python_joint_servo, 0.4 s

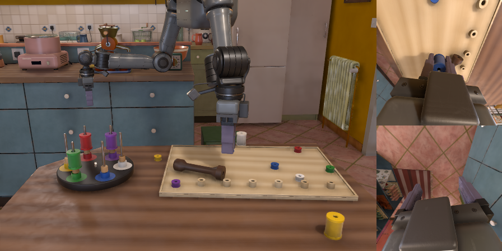R joints 11 0 2 89 0 -100 -2, 497 -261 838, 0 0 -100, 0 -100 0, 94. L joints -2 18 65 96 24 -112 63, 169 704 929, 0 4 -100, 49 87 4, 28. Torso joints 498. Base. Camera 483 1438 1247, -26 -91 -31, -96 28 -1
right.servo_j([0.194, 0.006, 0.032, 1.552, -0.003, -1.747, -0.030])
right.gripper.move(0.094)
left.servo_j([-0.031, 0.321, 1.137, 1.683, 0.412, -1.955, 1.093])
left.gripper.move(0.028)
torso.move(0.498)
base.move(0.000, 0.000, 0.000)

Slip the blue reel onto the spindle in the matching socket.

left.servo_j([0.075, 0.401, 0.931, 1.628, 0.447, -1.955, 1.248])
left.gripper.move(0.024)
